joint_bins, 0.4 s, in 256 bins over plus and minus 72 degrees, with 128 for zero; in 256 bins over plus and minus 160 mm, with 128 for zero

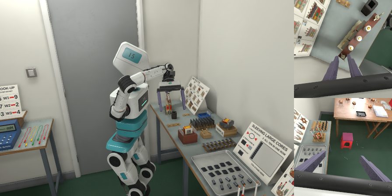R joints 153 24 -117 95 109 -113 114, 429 -257 466, 27 -58 -77, -91 -42 0, 128. L joints 75 119 -75 78 97 -94 -64, 136 729 181, 0 0 -100, -40 -92 0, 32. Torso joints 355. Base. Camera 728 -1478 1060, -33 86 -38, 94 33 -5

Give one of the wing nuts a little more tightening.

128 128 128 128 128 128 128 255 111 134 154 140 138 117 179 63 128 128 128 128
